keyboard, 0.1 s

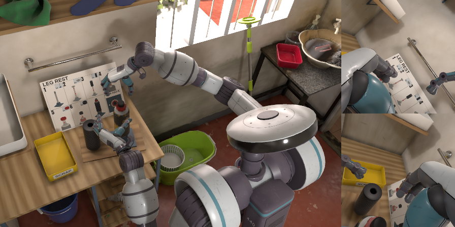R -154 1172 1111, 0 100 0, -100 0 -1, 83, tips 21 7 153, 30 110 154, 6 109 154. L -166 1222 980, 8 14 99, 100 -7 -7, 119, tips 21 14 152, 30 -130 154, 6 -130 154. Base. Camera 2348, 6 76 65, 100 -8 0

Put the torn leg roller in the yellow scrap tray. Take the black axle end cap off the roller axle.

L> d4 f20 w4 j1
